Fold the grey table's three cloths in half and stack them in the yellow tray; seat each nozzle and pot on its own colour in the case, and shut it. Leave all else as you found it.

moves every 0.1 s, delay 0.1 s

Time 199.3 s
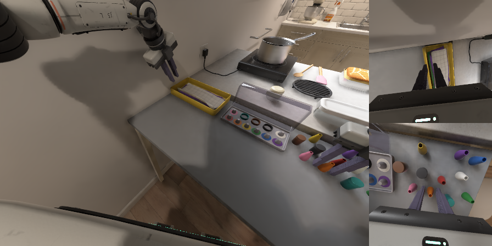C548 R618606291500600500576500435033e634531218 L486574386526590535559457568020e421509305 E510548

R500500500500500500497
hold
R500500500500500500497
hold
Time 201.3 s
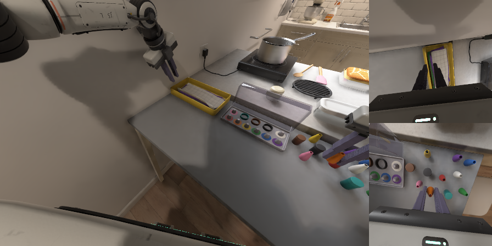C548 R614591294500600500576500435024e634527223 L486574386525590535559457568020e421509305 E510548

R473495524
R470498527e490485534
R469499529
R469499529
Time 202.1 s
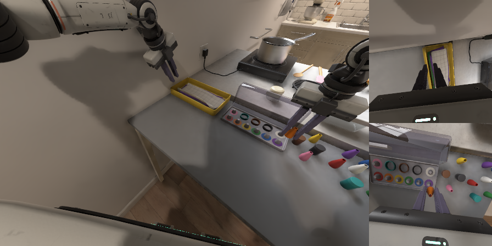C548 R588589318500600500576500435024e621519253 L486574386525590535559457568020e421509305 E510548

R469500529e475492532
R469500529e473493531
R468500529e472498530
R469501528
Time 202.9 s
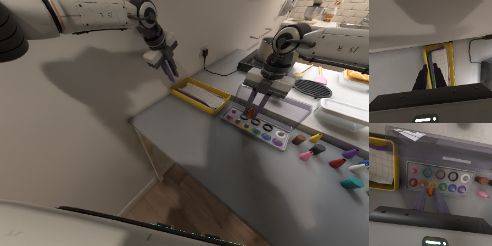C548 R562591341500600499576500435024e598519277 L486574386525590535559457568020e421509305 E510548

R491507509
R495504505
R498502503
hold
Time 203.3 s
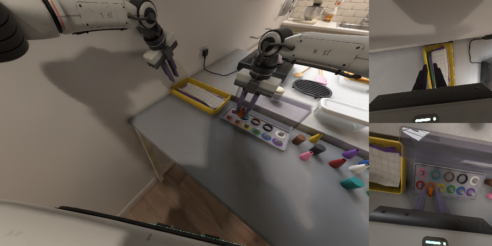C548 R559594345500600500576500435024e595520279 L486574386525590535559457568020e421509305 E510548

hold
hold
R500501499500500499500
R500503499
R501504499
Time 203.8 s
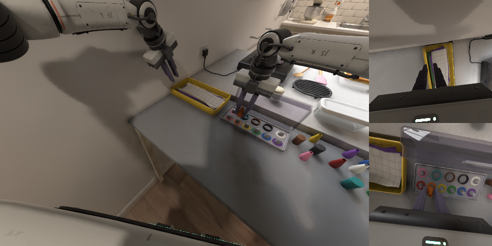C548 R559594345500600500576500436024e595520279 L486574386526590535559457568020e421509305 E510548

R501505500
R501506500
R500506500
R500506499
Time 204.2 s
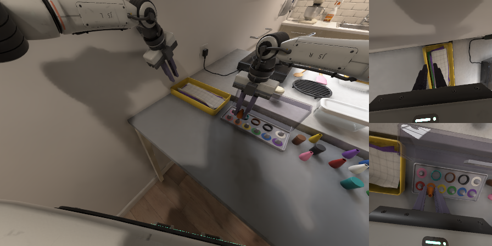C548 R559596344500600500576500436024e595521279 L486574386526590535559457568020e421509305 E510548

R500506499
R500506500
R500505500
R500505500
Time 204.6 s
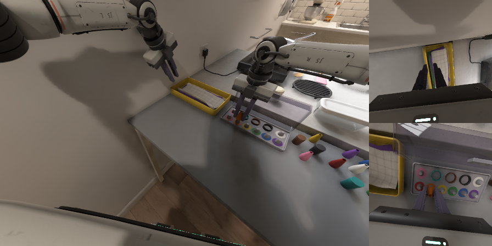C548 R559599344500600500576500435024e595522279 L486574386526590535559457568020e421509305 E510548

R500506500
R500506500
R500506500
R500506500
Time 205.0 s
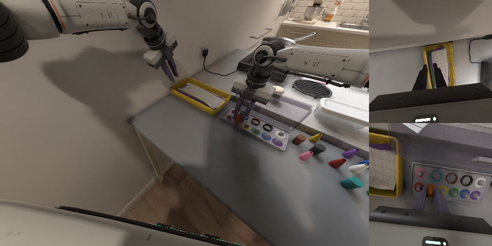C548 R559601344501600500576500435024e595524280 L486574386526590535559457568020e421509305 E510548

R500506501
R500505501
R500504501
R500503501
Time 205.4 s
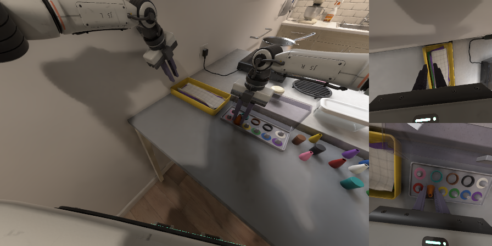C548 R559603344501600500576499436024e595525280 L486574386526590535559457568020e421509305 E510548

R500503501
R500504501
R500500501
hold
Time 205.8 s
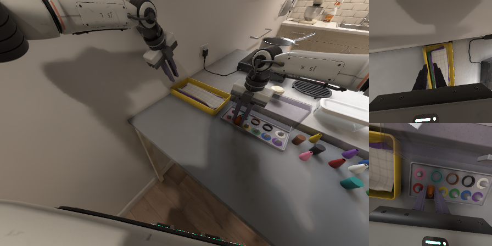C548 R559604344500600500576500435024e595525280 L486574386526590535559457568020e421509305 E510548

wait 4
R500501501
R499502501
R500504501
R500506501
hold
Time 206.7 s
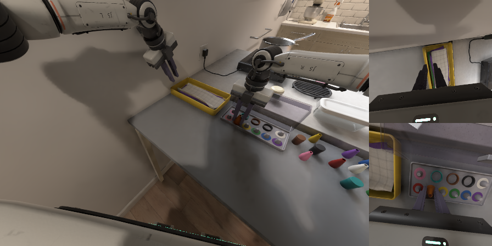C548 R559604344500600500576500435025e595525280 L486574386526590535559456568020e421509305 E510548

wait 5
R499505501
hold
R499505501500499500500
hold
hold
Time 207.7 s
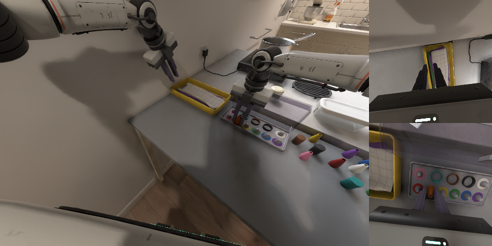C548 R559604344501600500577499436024e595525280 L486574386526590535559457568020e421509305 E510548

R500501501
hold
hold
hold
R500500500500500500500
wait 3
R500500500500500500507
hold
hold
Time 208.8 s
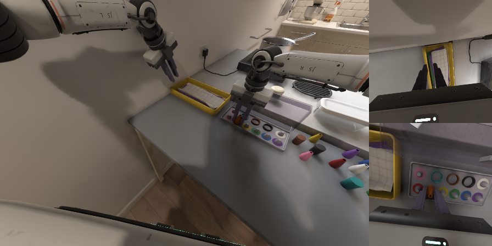C548 R559604344501600500577499436028e595525280 L486574386526590535559457568020e421509305 E510548

hold
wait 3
R499499501
R499493501501500500500
R500486500
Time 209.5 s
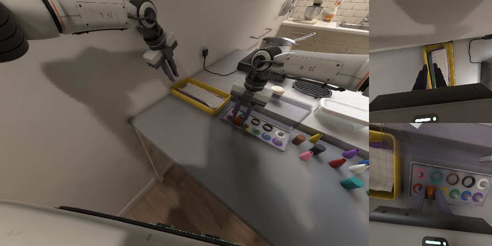C548 R559603344501600500577500436031e595524280 L486574386526590535559457568020e421509305 E510548

R502481498
R503480497500501501500
R507480494
R512483489
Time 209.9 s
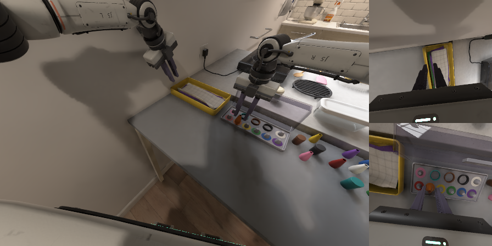C548 R561595343500600501576500435031e598521277 L486574386526590535559457568020e421509305 E510548

R519487483
R525491478500500500503
R529496474
R531499471
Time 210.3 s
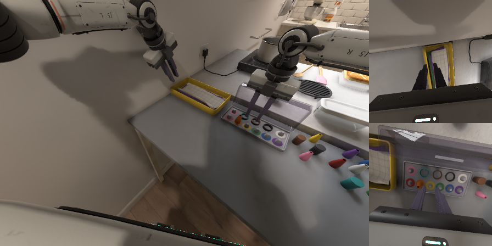C548 R571590334500600501576501435031e609518268 L486574386526590535559457568020e421509305 E510548

R533500470
R533500470499500500504e525499469
R533501470
R533500471499500500505
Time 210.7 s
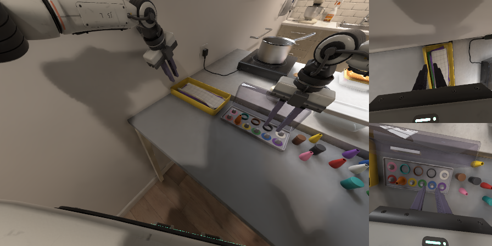C548 R585590321500600501576501435031e621519254 L486574386526590535559457568020e421509305 E510548

R533500471
R532500471
R530503472
R528505475
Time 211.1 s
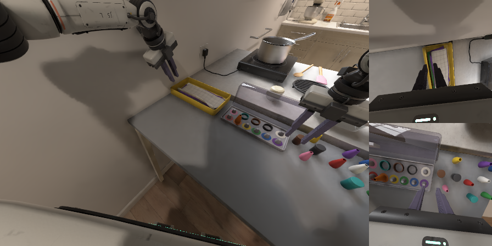C548 R599591308500600501576501435036e629522239 L486574386526590535559457568020e421509305 E510548

R523507480
R517508485
R510507490
R506505495
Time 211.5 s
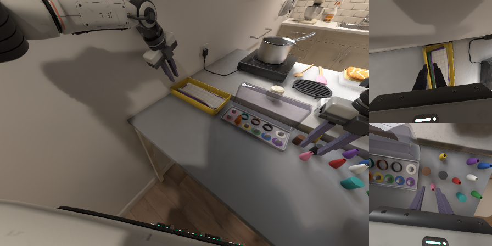C548 R607594301500600501576501435036e632526230 L486574386526590535559457568020e421509305 E510548

R503502498
hold
R500500500
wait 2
R500502500
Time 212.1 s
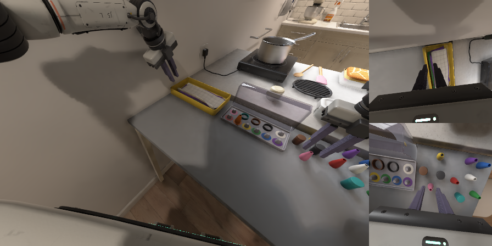C548 R608594301500600500576500435036e632526230 L486574386526590535559457568020e421509305 E510548

R500504499
R500508499
R500512499
R500515500
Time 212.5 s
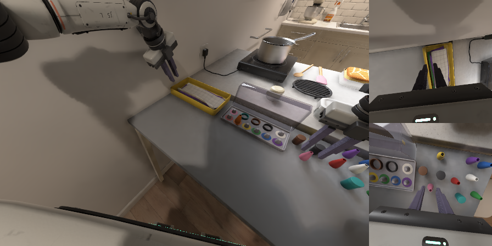C548 R608598301500600500576500435036e632527230 L486574386526590535559457568020e421509305 E510548

R500516500e500501501
R500515500e500501501
R500512500e500502501
R500509500e500500500
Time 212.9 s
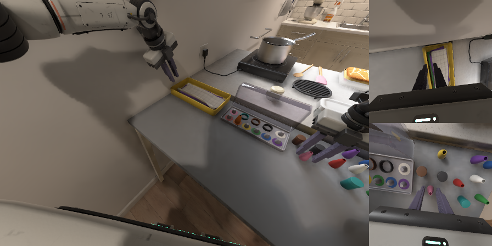C548 R608604300500600500576500435036e632528230 L486574386526590535559457568020e421509305 E510548

R500506501e500500500
hold
hold
hold
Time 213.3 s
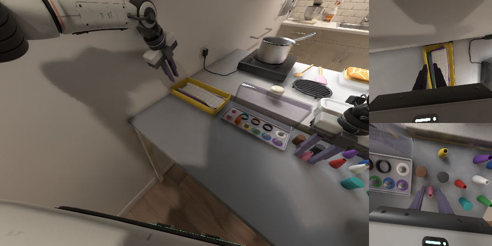C548 R608606301500600500576500435036e632528230 L486574386526590535559457568020e421509305 E510548

R500500500500499499497
hold
R500500500500500500500
hold
R500500500500500500497
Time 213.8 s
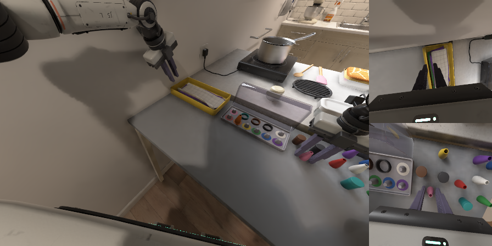C548 R608606301500600500577500436033e632528230 L486574386526590535559457568020e421509305 E510548

hold
R500500500500500500497
hold
R500500500500500500497
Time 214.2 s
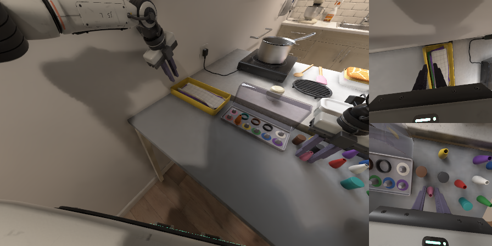C548 R608606301500600500577500436027e632528230 L486574386526590535559457568020e421509305 E510548

hold
R500500500500500500497
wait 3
R500497500
R500494500
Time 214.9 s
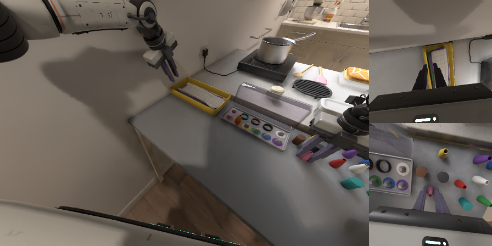C548 R608605301500600500577500436024e632528230 L486574386526590535559457568020e421509305 E510548

R500489500
R500485500
R499481501
R498479502499500501500
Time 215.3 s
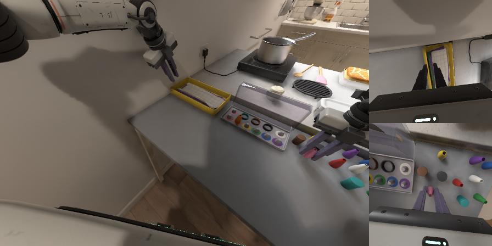C548 R607599301500600500577500436024e632527230 L486574386526590535559457568020e421509305 E510548

R495478506
R492481510
R488485516
R483489521
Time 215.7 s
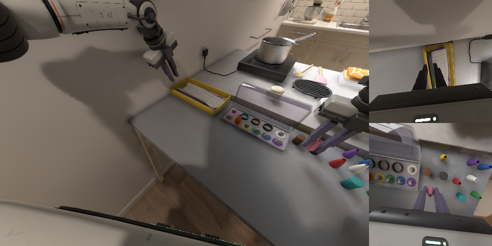C548 R604591305500600500577500436024e630524235 L486574386525590535559457568020e421509305 E510548

R478494526
R475497530e484488533
R474499532
R474500533
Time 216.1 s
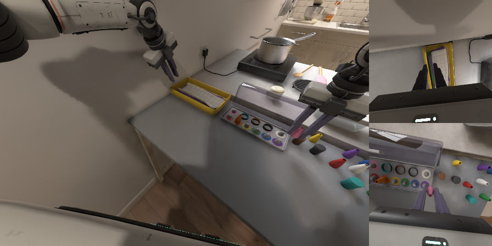C548 R594589318500600499577500436024e624519249 L486574386525590535559457568020e421509305 E510548

R474501533
R474500533
R474500533
R474500533
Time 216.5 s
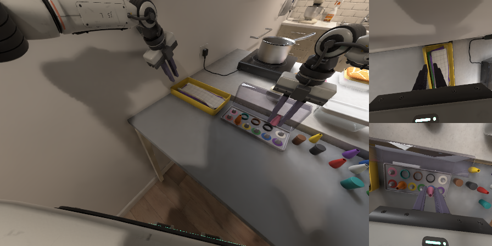C548 R582589332500600499577500436024e613518264 L486574386525590535559457568020e421509305 E510548

R474500533
R474499533
R474500532
R474501532
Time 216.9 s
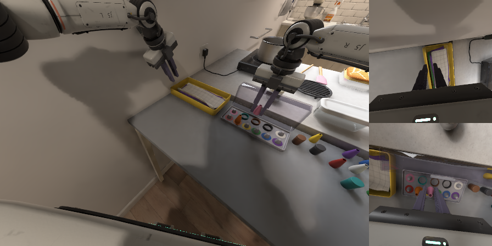C548 R571589346499600499577500436024e598520277 L486574386525590535559457568020e421509305 E510548

R476504530
R479505527
R484508521
R488508516
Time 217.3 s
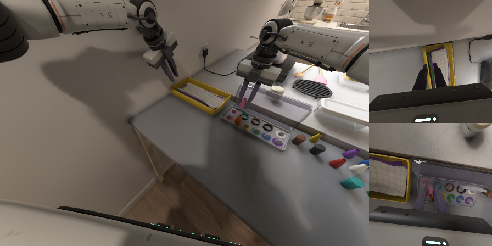C548 R561591357499600499577500436024e582524286 L486574386525590535559457568020e421509305 E510548

R493507511
R496505507
hold
hold
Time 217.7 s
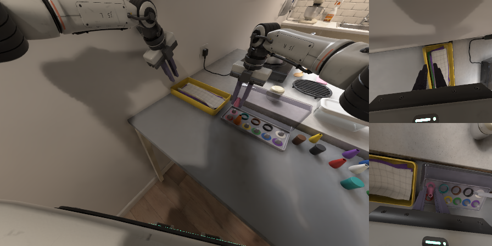C548 R559594361500600499577500436024e576526288 L486574386525590535559457568020e421509305 E510548

hold
hold
hold
R500502500
R500503500501501500500
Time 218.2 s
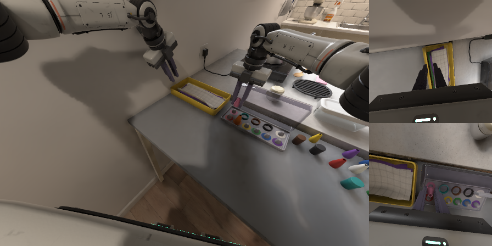C548 R559593361500600500577500436024e576526288 L486574386526590535559457568020e421509305 E510548

R501505500
R501505500
R500506500500500499500
R500506500
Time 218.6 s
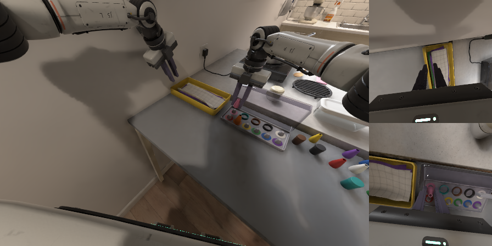C548 R559596361500600501576501435024e578527287 L486574386526590535559457568020e421509305 E510548

R500506500
R500506500
R500506500
R500506500
